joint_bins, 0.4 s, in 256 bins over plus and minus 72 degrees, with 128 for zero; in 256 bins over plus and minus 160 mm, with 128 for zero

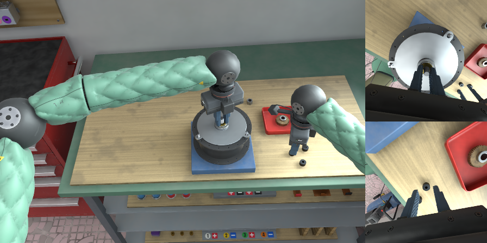R joints 100 83 -88 114 96 -101 -35, 613 -554 60, -1 0 -100, 92 -39 0, 33. L joints 116 -5 -97 79 -63 86 -85, 672 -334 164, 0 0 -100, 24 -97 0, 16. Torso joints 469. Camera 58 -214 930, 64 0 -77, -10 -99 -8

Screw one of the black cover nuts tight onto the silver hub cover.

125 129 127 129 126 132 128 76 131 129 131 126 130 133 126 129 129
